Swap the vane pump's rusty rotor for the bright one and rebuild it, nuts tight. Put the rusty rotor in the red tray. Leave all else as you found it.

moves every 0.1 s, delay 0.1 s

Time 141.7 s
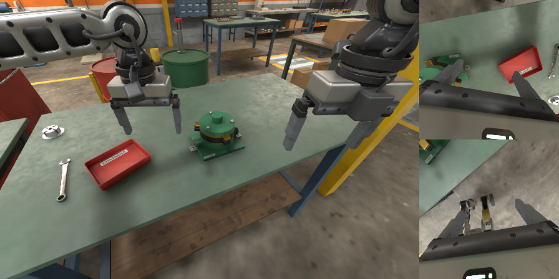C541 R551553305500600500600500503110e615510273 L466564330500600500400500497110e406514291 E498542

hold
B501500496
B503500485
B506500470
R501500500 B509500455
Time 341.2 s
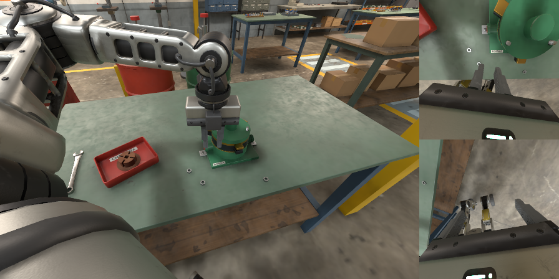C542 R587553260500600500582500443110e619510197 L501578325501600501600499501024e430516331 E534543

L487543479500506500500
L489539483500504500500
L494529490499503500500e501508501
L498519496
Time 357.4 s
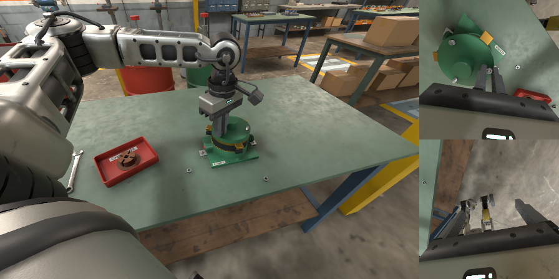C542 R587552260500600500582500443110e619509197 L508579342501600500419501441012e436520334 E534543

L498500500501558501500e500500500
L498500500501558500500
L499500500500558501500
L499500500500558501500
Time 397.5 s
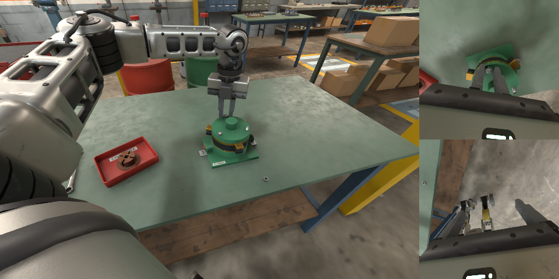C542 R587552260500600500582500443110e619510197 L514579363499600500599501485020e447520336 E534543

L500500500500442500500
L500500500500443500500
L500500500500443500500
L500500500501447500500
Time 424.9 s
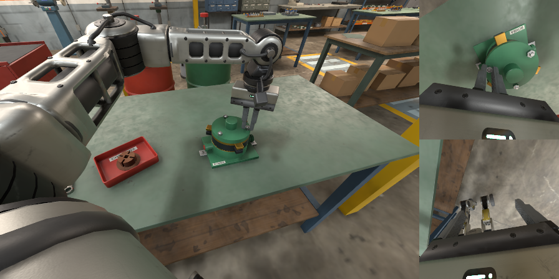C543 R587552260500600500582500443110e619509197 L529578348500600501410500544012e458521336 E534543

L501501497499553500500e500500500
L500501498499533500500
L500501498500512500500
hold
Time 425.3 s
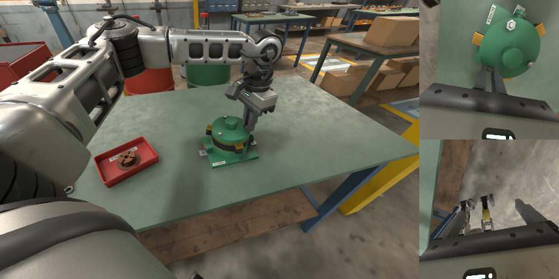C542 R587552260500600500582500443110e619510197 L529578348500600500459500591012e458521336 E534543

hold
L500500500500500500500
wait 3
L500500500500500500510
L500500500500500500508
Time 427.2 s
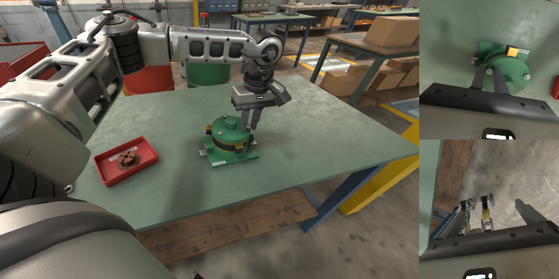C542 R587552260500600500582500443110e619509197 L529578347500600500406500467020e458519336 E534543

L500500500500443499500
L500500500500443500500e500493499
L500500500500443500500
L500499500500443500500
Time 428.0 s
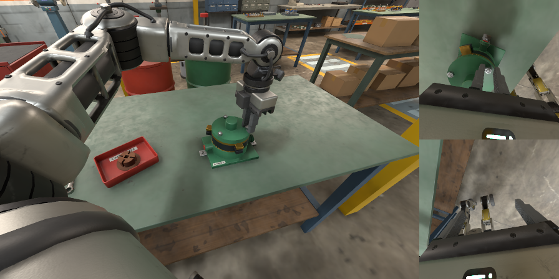C542 R587552260500600500582500443110e619510197 L529579347500600500549500413020e458517336 E534543

L500500500500443500500e502494499
L500500500500443500500
L500499500500443500500
L500500500500443500500
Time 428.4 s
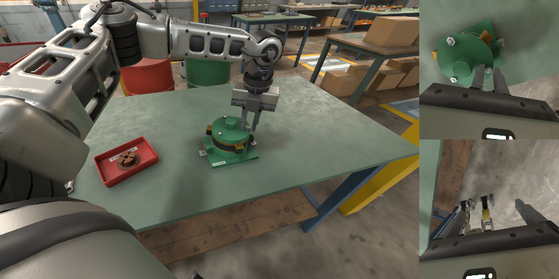C542 R587552260500600500582500443110e619510197 L529579347500600500598500482020e459515335 E534543

L500500500500442500500e500492498
L500500499500442500500
L500499500500452500500
L500500500500475500500
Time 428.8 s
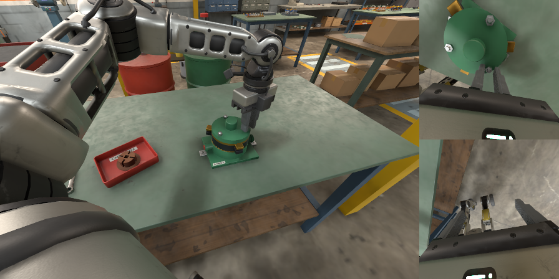C542 R587552260500600500582500443110e619510197 L529578347500600500577500564020e459512335 E534543

L501500500500493500500
hold
L500500500
L499500500500500500480
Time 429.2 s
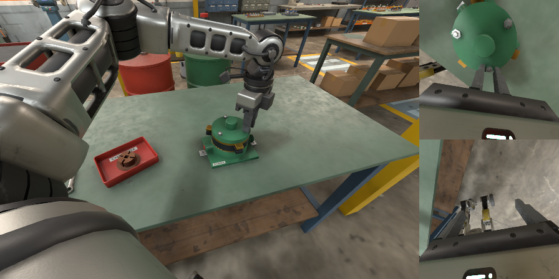C542 R587552260500600500582500443110e619510197 L529578347500600500561500580020e459512335 E534543

hold
L500500500
hold
L500500500500509500500
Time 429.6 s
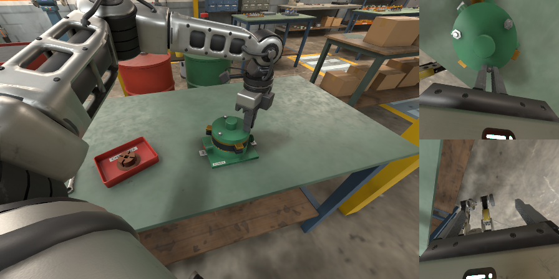C542 R587552260500600500582500443110e619510197 L529578347500600500561500580012e459512335 E534543

L500500500500531500500
L500500500500550500500
L500500500500556500500
L501500500500557500500
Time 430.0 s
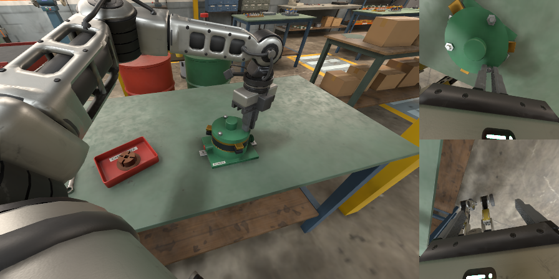C542 R587552260500600500582500443110e619510197 L529578347500600500588500547012e459514335 E534543

L501500501500558500500
L501500501500558499500e500503501
L502500501500557499500
L502500501500557499500
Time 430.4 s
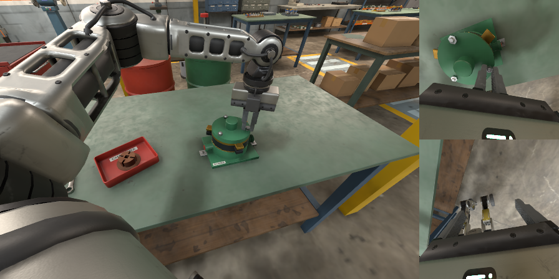C542 R587552260500600500582500443110e619510197 L529579347500600500593500463012e458516335 E534543

L502500500500557499500
L503500500500557499500
L503500500500558499500e501501500
L503500500500558499500
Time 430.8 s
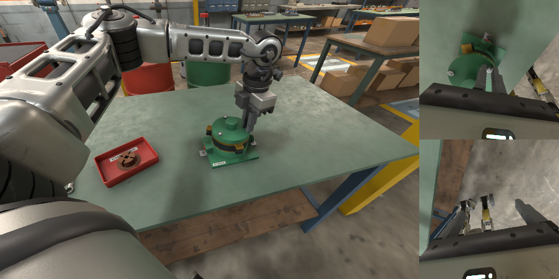C542 R587553260500600500582500443110e619510197 L529579347499600500532500405012e458518336 E534543

L503500499500558499500
L503500499500557499500
L503500498500557499500
L503500498500558500500
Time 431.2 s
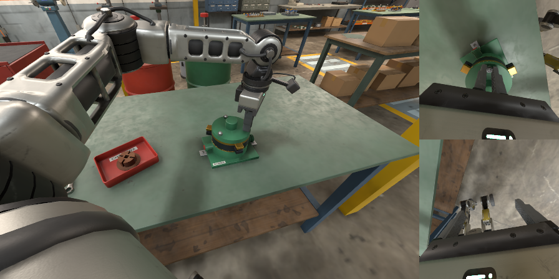C543 R587552260500600500582500443110e619510197 L529578348500600500448500415012e458519336 E534543

L503500498499558500500e501501500
L503500498499558500500
L502500497499558500500
L502500497499558500500
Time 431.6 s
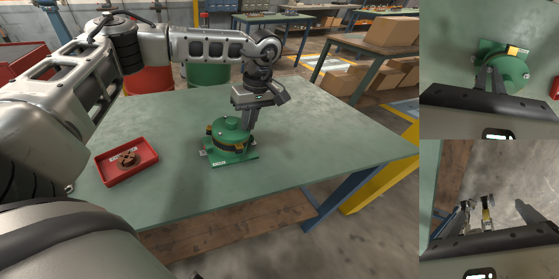C542 R587552260500600500582500443110e619510197 L529579348500600501401500486012e458520336 E534543

L501500497499557500500
L501500497499557500500
L501500498499558500500e500500500
L501500498499549500500
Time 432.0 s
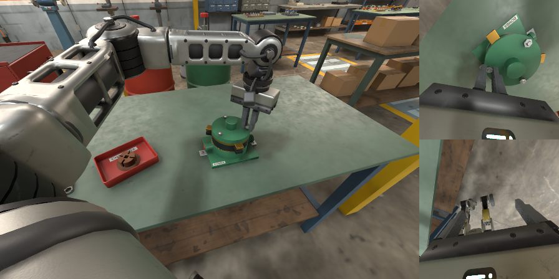C543 R587552260500600500582500443110e619510197 L529579348500600501425500566012e458522336 E534543

L500500498500526500500
L500500498500508500500
hold
hold
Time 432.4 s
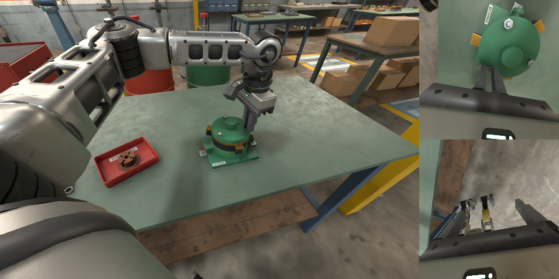C543 R587553260500600500582500443110e619510197 L529579347500600500462500593012e458522336 E534543

L500500498499499500510
L500500498499499500508
hold
hold
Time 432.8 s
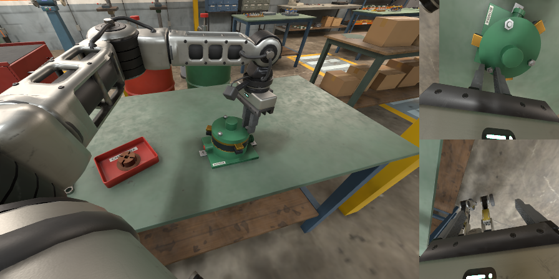C542 R587553260500600500582500443110e619510197 L529579347501600500462500593020e458522336 E534543

L500500500500491500500
L500500500500469500500
L500500501500450500500
L500500501500444500500
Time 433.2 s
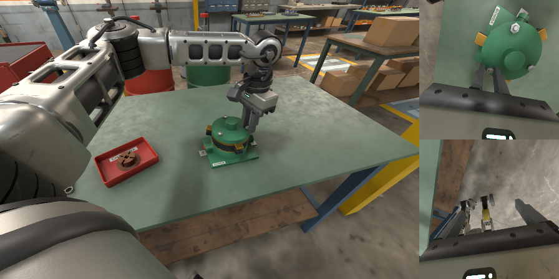C542 R587553260500600500582500443110e619510197 L529579347500600500443501582020e458522336 E534543

L500500500500443500500e500494499
L500500499500443500500
L500500500500442500500
L500500500499442500500
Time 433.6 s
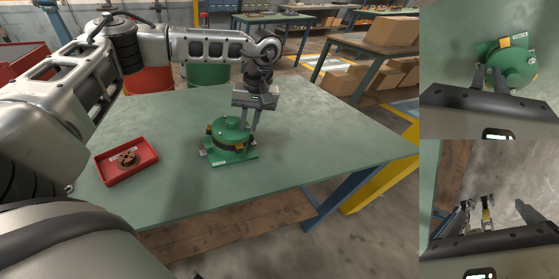C542 R587552260500600500582500443110e619509197 L529578347500600500401500511020e458520336 E534543

L500500500499443500500
L500500500500443500500
L500500500500443500500e499494499
L500500500500443500500
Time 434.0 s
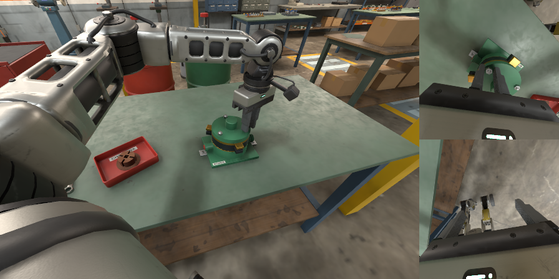C542 R587552260500600500582500443110e619509197 L529578347500600500428500430020e458520336 E534543

L500500500500443500500
L500500500500442500500
L500500500500442500500
L500500500500443500500
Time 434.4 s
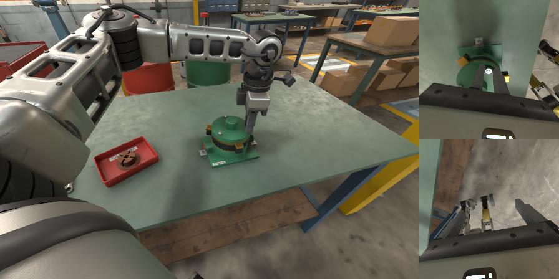C542 R587552260500600500582500443110e619509197 L529578347500600500507500400020e458518336 E534543

L500500500500443500500e500494499
L500500500500443500500
L500500500500443500500
L500500500500443500500
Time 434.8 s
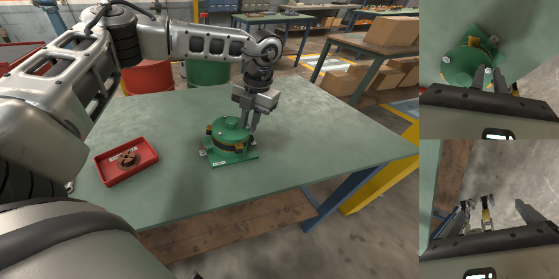C542 R587552260500600500582500443110e619510197 L529579347500600500581500441020e458516335 E534543

L500499500500443500500
L500500500500443500500e502494499
L500500500500442500500
L500500500500442500500
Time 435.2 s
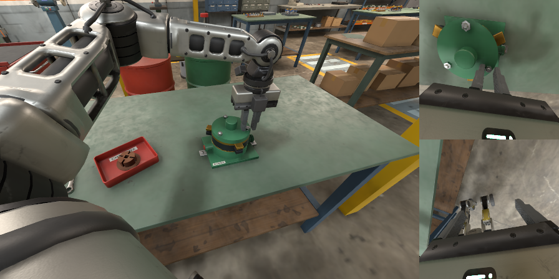C542 R587552260500600500582500443110e619510197 L529579347500600500597500524020e459514335 E534543

L500500500500452500500
L500500500500474500500
L500500500
hold
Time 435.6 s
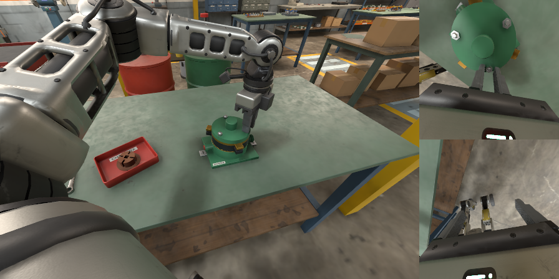C542 R587553260500600500582500443110e619510197 L529579347500600500561500579020e459513335 E534543

hold
L500500500500500500480
hold
hold
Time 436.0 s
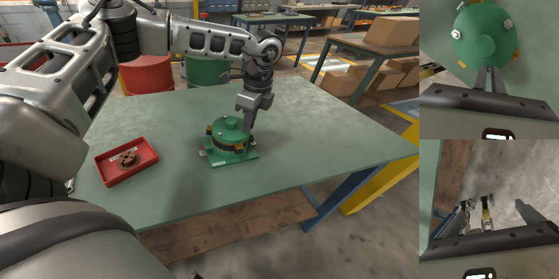C542 R587552260500600500582500443110e619510197 L529579347500600500561500579012e459513335 E534543

hold
L500500500500509500500
L500500500500532500500
L500500500500550500500e499501500
L500500500500556500500
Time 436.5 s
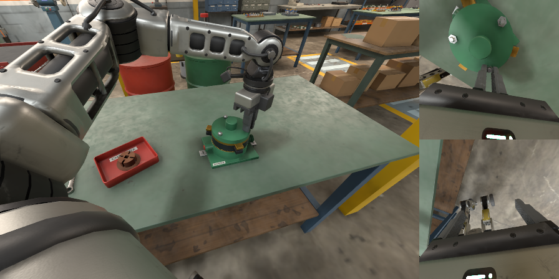C542 R587552260500600500582500443110e619510197 L529579347500600500577500564012e459514335 E534543

L501500501500557500500
L501500501500557500500
L501500501500557499500
L502500501500558499500
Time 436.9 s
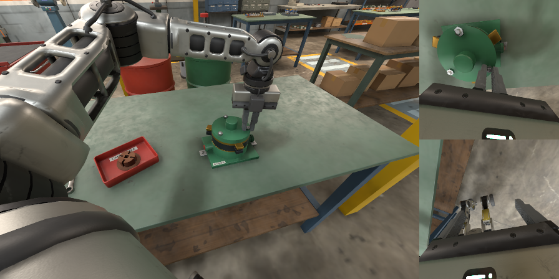C542 R587552260500600500582500443110e619510197 L529579347499600500599501484012e459515335 E534543

L502500501500558499500
L502500500500557499500e499500500
L503500500500557499500
L503500500500558499500
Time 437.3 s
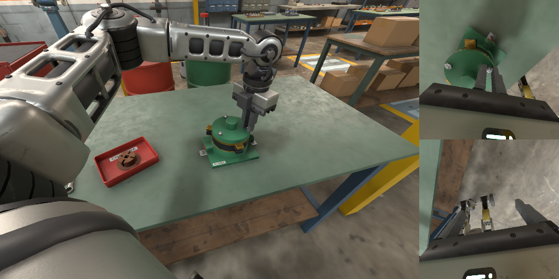C542 R587552260500600500582500443110e619510197 L529579347499600500551500414012e458517336 E534543

L503500500500558499500
L503500499500557499500
L503500499500557499500
L503500498499558499500
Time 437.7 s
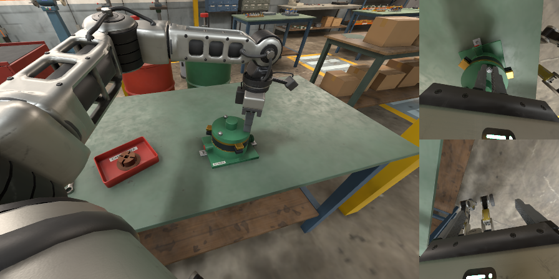C542 R587552260500600500582500443110e619510197 L529579348499600501467500406012e458519336 E534543

L503500498499558500500e501501500
L503500498499558500500
L503500498499558500500
L502500497499557499500
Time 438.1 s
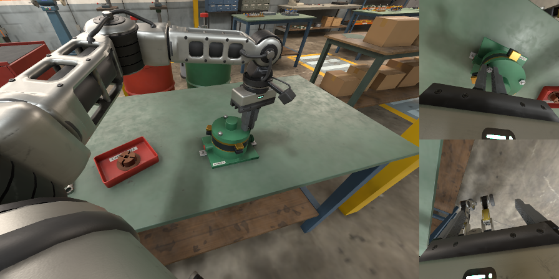C542 R587552260500600500582500443110e619510197 L529579348499600501406500465012e458520336 E534543

L502500497499557499500
L501500497499558500500
L501500497500558500500e501499500
L501500497500558500500
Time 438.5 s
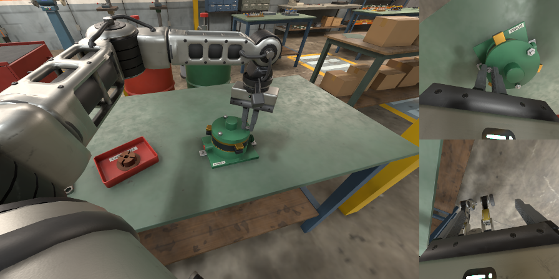C543 R587552260500600500582500443110e619510197 L529579348500600500413500549012e458522336 E534543

L501500498499549501500
L500500498499526501500
hold
L500500498500501500500
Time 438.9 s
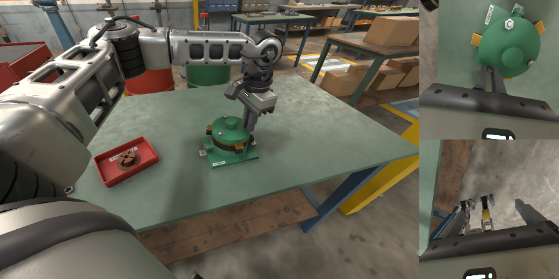C542 R587552260500600500582500443110e619510197 L529579348500600500462500593012e458522336 E534543

hold
L500500498500500500510
L500500498500499500508
hold
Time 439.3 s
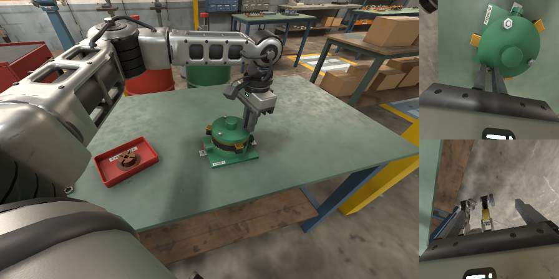C543 R587552260500600500582500443110e619510197 L529579347500600500463500593023e458522336 E534543

hold
L500500501499491500500
L500500500499469500500
L500500500500450500500
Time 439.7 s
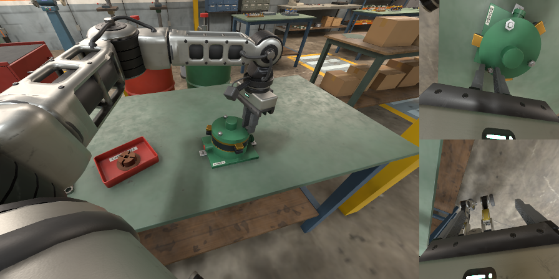C542 R587552260500600500582500443110e619510197 L529579347500600500458500591020e458522336 E534543

L500500500500444500500
L500500500500443500500e499494499
L500500500500443500500
L500500500500443500500
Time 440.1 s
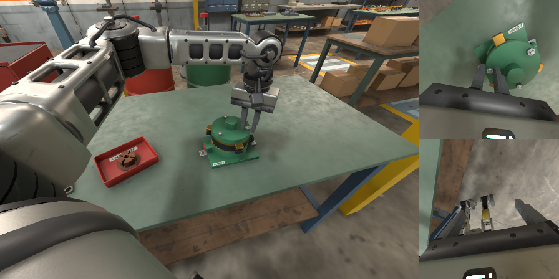C542 R587552260500600500582500443110e619510197 L529579347500600500405500532020e458521336 E534543

L500500500500442500500
L500500500500442500500
L500500500500443500500
L500500500500443500500
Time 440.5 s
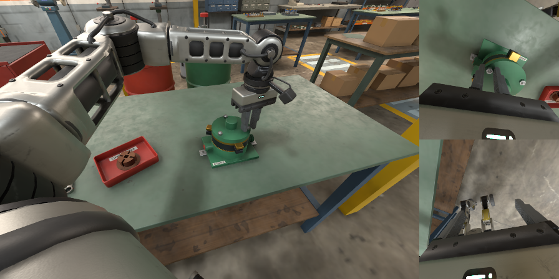C542 R587552260500600500582500443110e619509197 L529579347500600500415500448020e458520336 E534543

L500500500500443500500e499493499
L500500500500443500500
L500500500500443500500
L500500500500442500500
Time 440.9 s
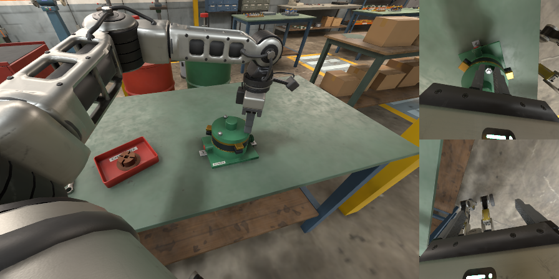C542 R587552260500600500582500443110e619510197 L529579347500600500484500401020e458518336 E534543

L500500500500442500500
L500500500500443500500
L500500500500443500500
L500500500500443500500e501494499
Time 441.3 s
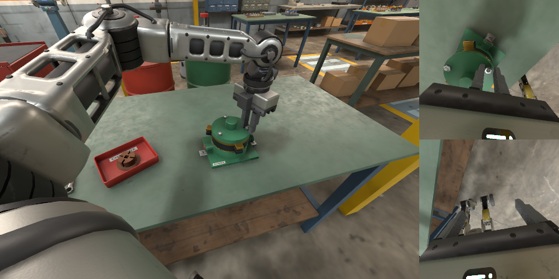C542 R587552260500600500582500443110e619510197 L529579347500600500566500425020e458517336 E534543

L500500500500443500500
L500500500500443500500
L500500500500443500500
L500500500500443500500
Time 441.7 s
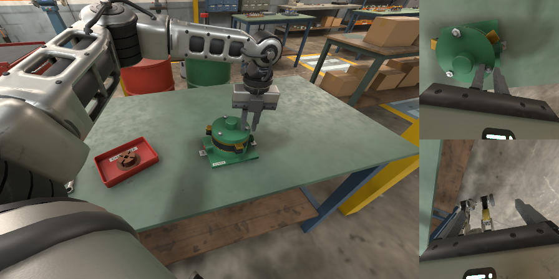C542 R587552260500600500582500443110e619510197 L529579347500600500600500502020e459515335 E534543

L500500500500442500500e502492498
L500500500500451500500
L500499500500474500500
hold
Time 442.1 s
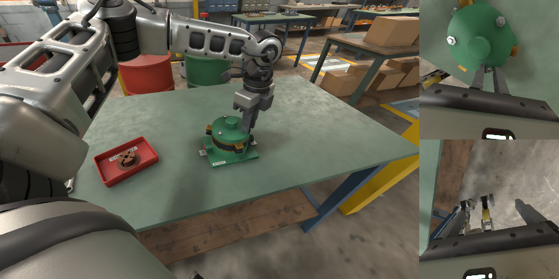C542 R587552260500600500582500443110e619510197 L529579347500600500567500575020e459513335 E534543

hold
L500500500500500500480
hold
hold
